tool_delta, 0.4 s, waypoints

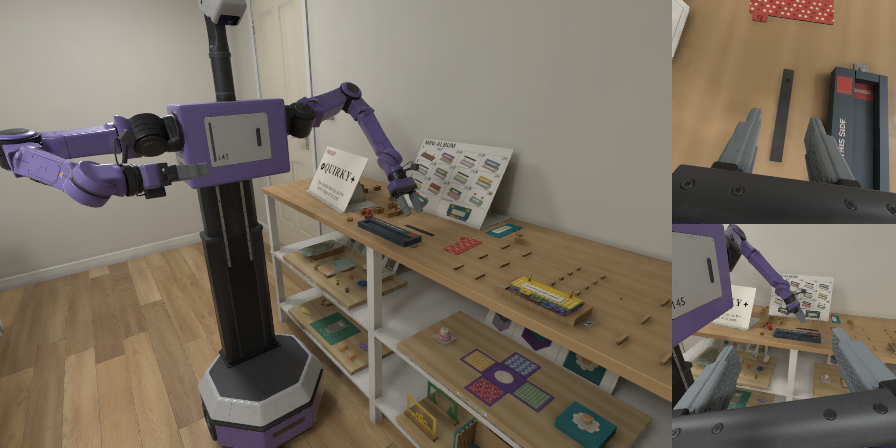R -342 178 862, 72 7 69, 68 -23 -69, 94. L 258 439 1268, 34 79 -52, -84 0 -55, 46. Base. Camera 505, -2 35 94, 100 5 0

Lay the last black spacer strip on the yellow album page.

R500499500 L497500504500500500500 B500500500
